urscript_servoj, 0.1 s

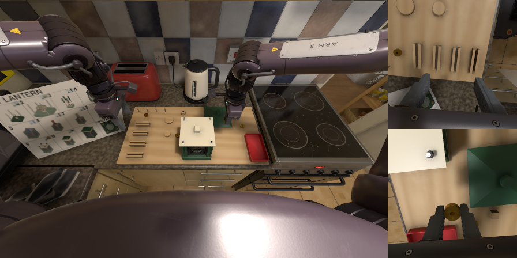R joints 117 32 -123 105 -67 16 -110, 478 -150 160, 1 0 -100, 100 -1 1, 23. L joints 141 51 -139 117 -71 23 57, 433 272 223, 0 0 -100, -100 0 0, 66. Torso joints 842. Base. Head 0 57. Camera 126 1 629, 54 0 -84, 0 -100 0
servoj([2.0368, 0.5624, -2.1398, 1.8302, -1.1725, 0.2862, -1.9115]) # right
rq_move(201) # right
servoj([2.4637, 0.8892, -2.4294, 2.0415, -1.2421, 0.4052, 0.9861]) # left
rq_move(102) # left
set_torso([0.842])
set_base([0.000, 0.000, 0.0000])
set_head([0.0014, 0.9990])

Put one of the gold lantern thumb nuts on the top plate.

servoj([2.1261, 0.4718, -2.1270, 1.8362, -1.1685, 0.3945, -2.1779]) # right
rq_move(215) # right
servoj([2.4660, 0.8901, -2.4290, 2.0422, -1.2437, 0.4066, 0.9856]) # left
set_head([0.0038, 0.9979])
